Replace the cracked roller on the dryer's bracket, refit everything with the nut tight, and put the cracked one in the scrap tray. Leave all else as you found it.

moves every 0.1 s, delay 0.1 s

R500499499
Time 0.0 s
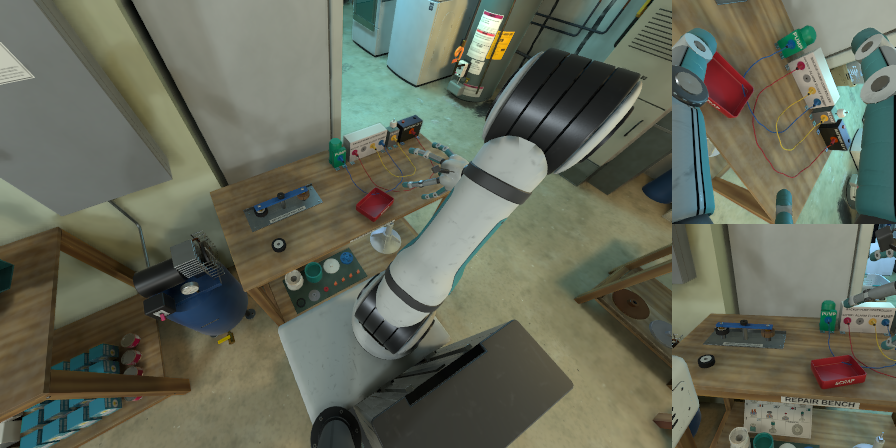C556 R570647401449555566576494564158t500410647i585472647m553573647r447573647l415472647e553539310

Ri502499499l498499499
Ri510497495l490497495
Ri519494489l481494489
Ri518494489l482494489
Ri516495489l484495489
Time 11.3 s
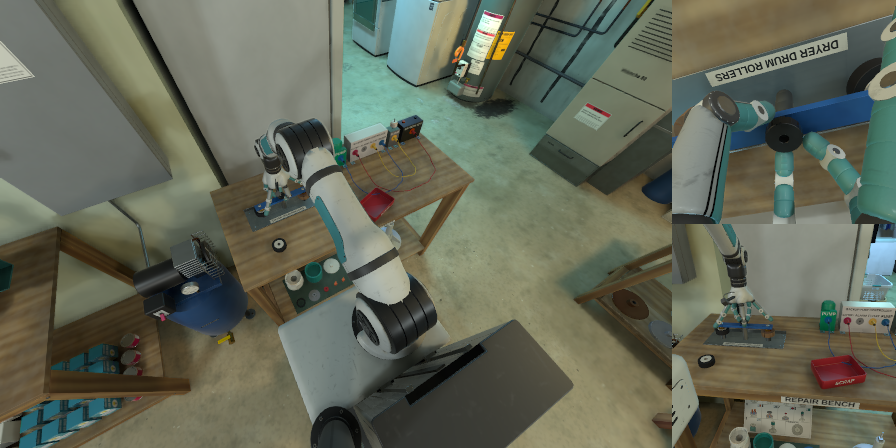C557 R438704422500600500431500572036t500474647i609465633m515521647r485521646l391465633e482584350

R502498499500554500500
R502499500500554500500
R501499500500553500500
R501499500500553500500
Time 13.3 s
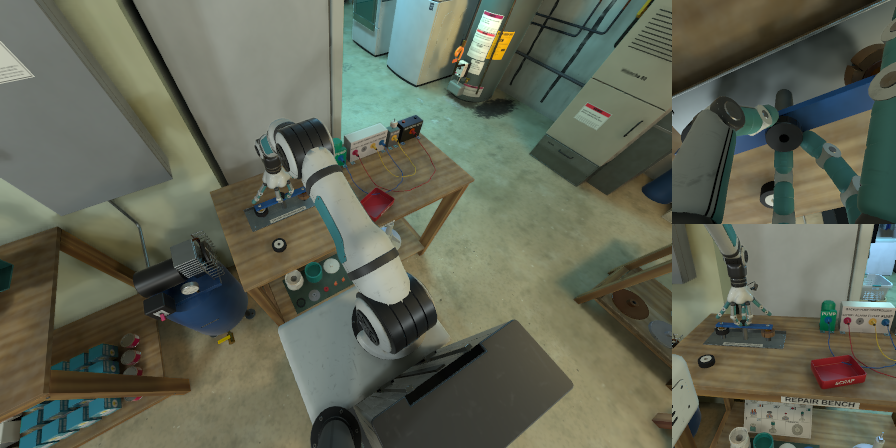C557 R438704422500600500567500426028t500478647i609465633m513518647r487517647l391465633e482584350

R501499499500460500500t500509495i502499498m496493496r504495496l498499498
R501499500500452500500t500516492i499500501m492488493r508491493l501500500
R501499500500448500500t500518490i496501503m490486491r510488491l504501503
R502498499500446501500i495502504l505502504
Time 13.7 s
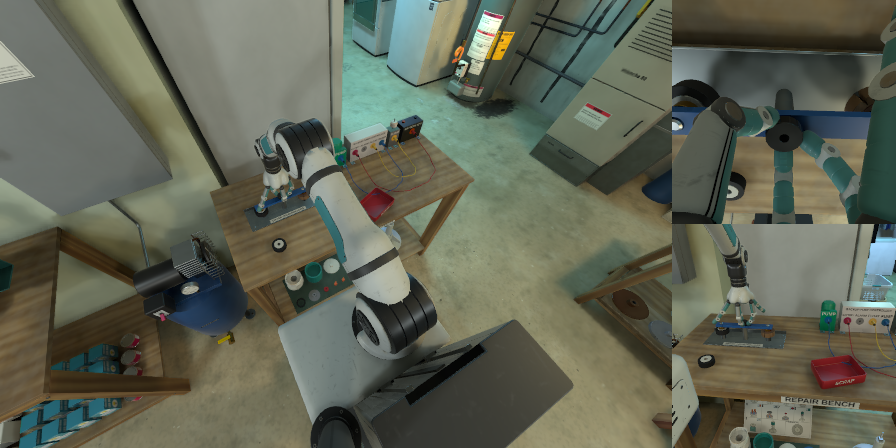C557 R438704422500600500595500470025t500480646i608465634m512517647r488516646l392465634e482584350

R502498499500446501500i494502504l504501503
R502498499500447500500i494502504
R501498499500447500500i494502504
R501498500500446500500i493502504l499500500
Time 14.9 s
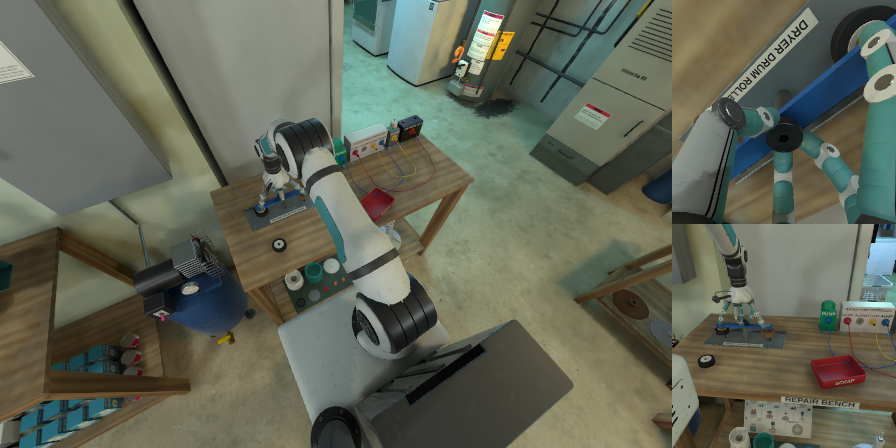C557 R438704422500600500454500589024t500480646i590471645m512517646r487516646l403469642e482583350

R501498499500446500500i499500500l503501501
R501498499500447500500l504501502
R501498499500447500500
R501498499500447500500m492487492r511489492l503501502
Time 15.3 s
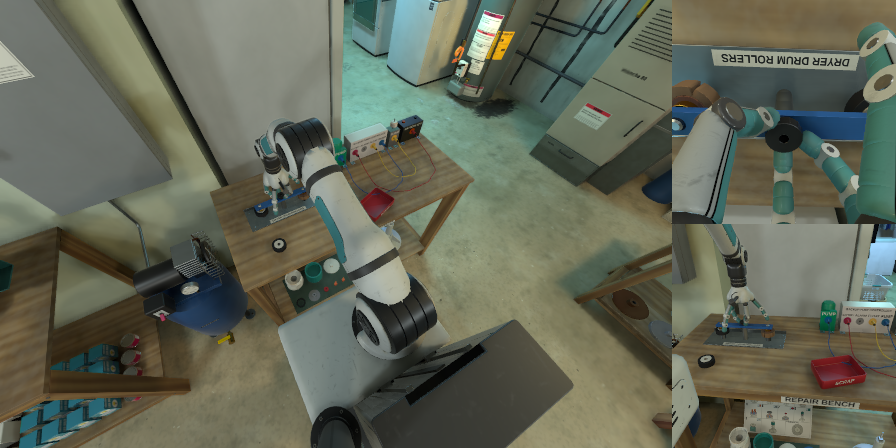C557 R438704422500600500405500530024t500480646i589471645m512517646r487516646l408470644e482583350

R501498499500446500500
R501498499500446500500
R501498499500447500500
R501498499500447500500
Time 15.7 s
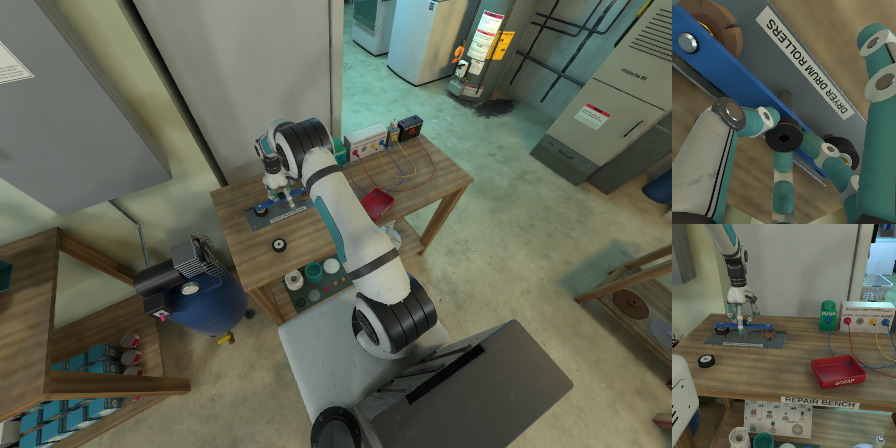C557 R438704422500600500411500454024t500480646i589471645m512517646r488516646l410471645e482583350

R502498499500446500500
R502498499500446500500
R501498499500447500500
R501498499500450500500t500509496m495492496r506494496
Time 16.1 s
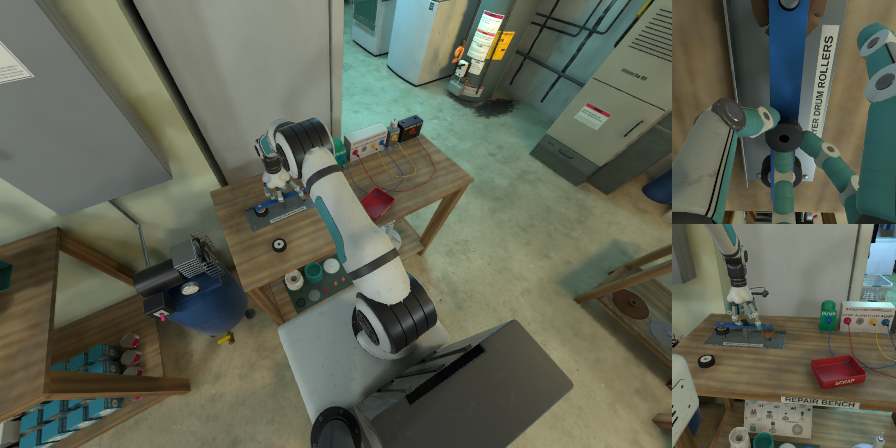C557 R438704422500600500470500405024t500480646i589471645m512517646r488516646l411471645e482583350

R502498499500455500500t500501500m499499500r500499500
R502498499500467500500t500499500m500501500r499500500
R501498499500483500500r500501500
R501499500t500500499m501501499r500501499
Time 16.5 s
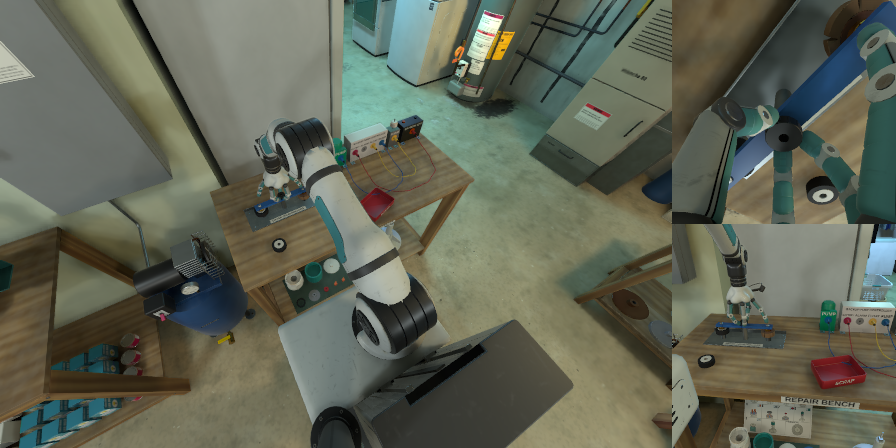C557 R438704422500600500533500405027t500478647i589471645m512518647r486516647l411471646e482583350

Rt500500499r500502499
Rt500497499m503503499r498504499
Rt500496499
Rt500497500i503499499m502502500r499502500l497499498
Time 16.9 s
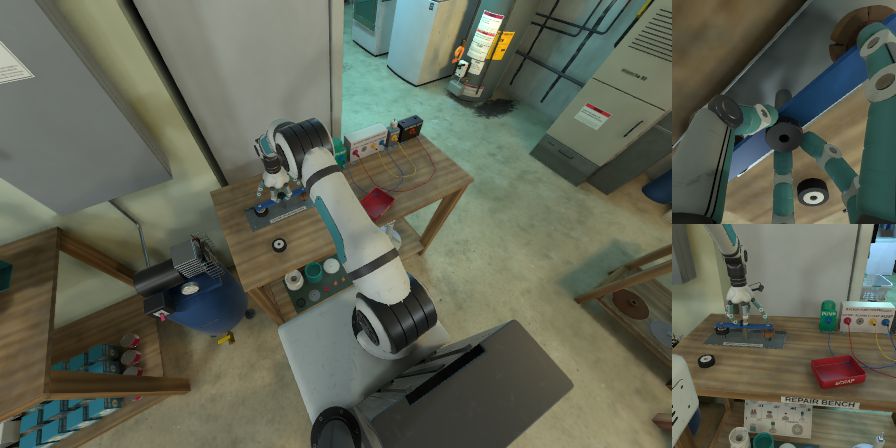C557 R438704422500600500537500407030t500477646i589471645m513519646r486518646l411471646e482584350

R502499499500507501500i512496493r500501501l488496493
R502499499500522501500i513496492r500501501l487496492
R501499499500536500500i513496492l487496492
R501499500500546500500i511496492l488496491
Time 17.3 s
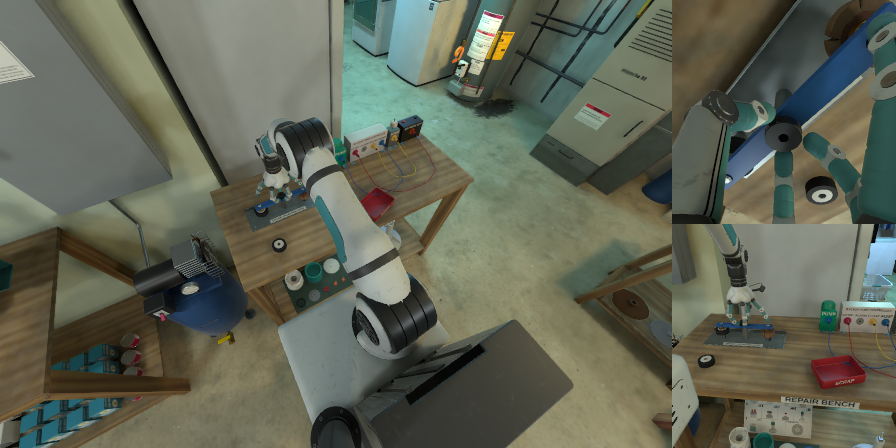C557 R438704422500600500523500403036t500474646i598469640m515521646r485521646l402468641e482583350

R501499500500552500500i509497494l490497492
R502499499500554500500i508497494
R501499499500553500500
R501498499500553500500l497499497
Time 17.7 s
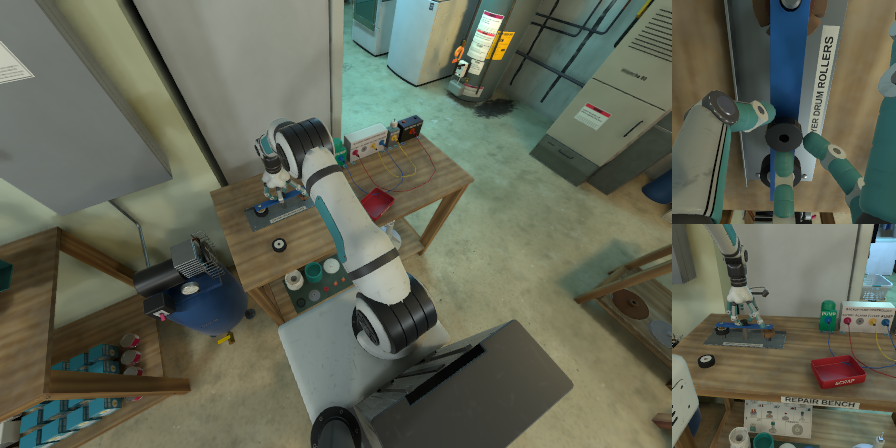C557 R438704422500600500453500412036t500474646i610464632m515521646r485521646l390464632e482583350

R501499500500554500500i502500498
R501499500500554500500i502499498
R501499499500553500500l497499497
R501499499500553500500
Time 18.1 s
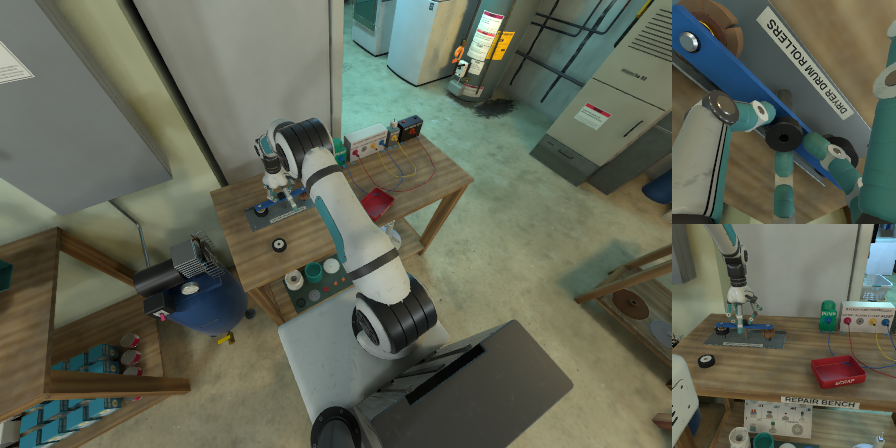C557 R438704422500600500404500471036t500474646i611464631m515521646r485521646l389464631e482583350

R502499500500553500500i501500499
R502499500500554500500
R502499500500554501500
R501499499500553501500
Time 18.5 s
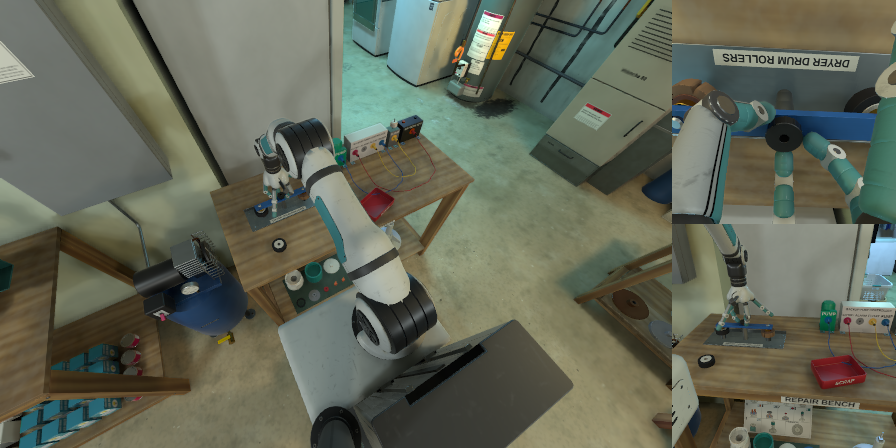C557 R438704422500600500412500547036t500474646i612464630m515521646r485521646l388464630e482584350

R501498499500553500500i502499498
R501498499500553500500
R501499500500554500500
R502499500500554500500t500499500i501500499
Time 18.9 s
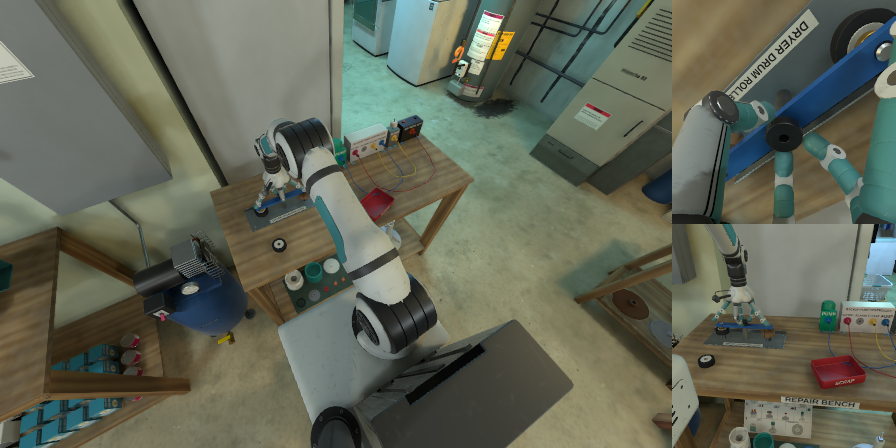C557 R438704422500600500471500596036t500474646i612464630m515521646r485521646l388463630e482583350

R502499500500553500500
R501499499500553500500
R501499499500554500500
R501499499500554500500i502499498
